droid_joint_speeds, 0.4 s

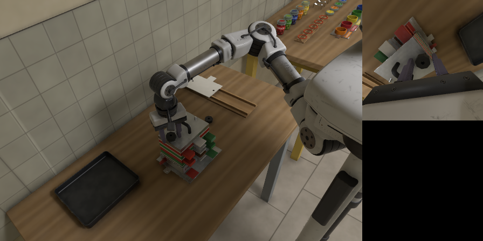R joints 21 109 -89 111 -71 84 103, 606 273 159, 0 0 -100, 23 97 0, 46. Torso joints 666. Base. Camera 53 582 856, 60 -39 -70, -60 -80 -7

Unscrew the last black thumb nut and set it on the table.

[0.00, 0.00, 0.00, 0.00, 0.00, 0.00, 0.00, 0.77, 0.000, 0.000, 0.000, 0.000]
